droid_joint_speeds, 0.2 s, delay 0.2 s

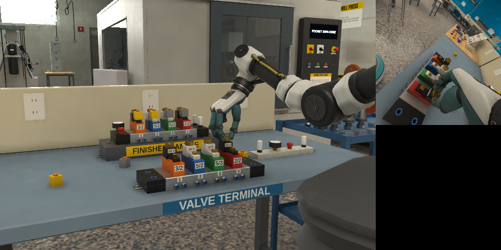R joints 57 17 60 49 -107 -68, 603 -279 115, 0 0 -100, 29 96 0, 18, tips 14 30 124, 24 62 126, 7 63 125, -10 41 57, -21 40 52. Torso joints 354. Base. Camera -49 490 323, 72 -67 -17, -68 -73 0

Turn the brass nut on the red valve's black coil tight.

[-0.55, -0.22, 0.92, -1.12, 0.48, 1.87, 0.97, 0.003, 0.014, -0.004, 0.000, 0.000, 0.000, 0.000, 0.000, 0.000, 0.002, 0.012, -0.007, -0.003, 0.007, -0.005, 0.000, 0.000, 0.000, 0.00]
